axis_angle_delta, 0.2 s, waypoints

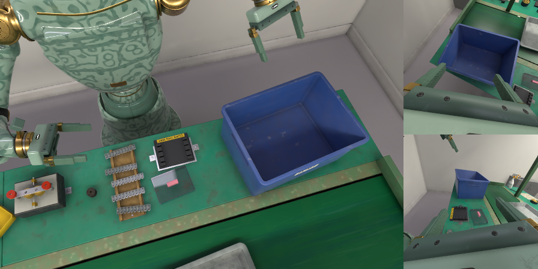R 460 -84 245, 12 98 -17, 93 -4 38, 110. L 365 484 362, 55 32 -77, 31 -94 -17, 110. Base. Camera 829 133 930, -41 12 -90, 25 97 2

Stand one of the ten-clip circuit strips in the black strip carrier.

right position: 0.0 -0.2 0.0; rotation: 0.89 -0.39 -0.24 0.1
left position: 0.0 -0.2 0.1; rotation: 0.97 -0.20 0.15 0.1
base: -0.1 1.7 0.9
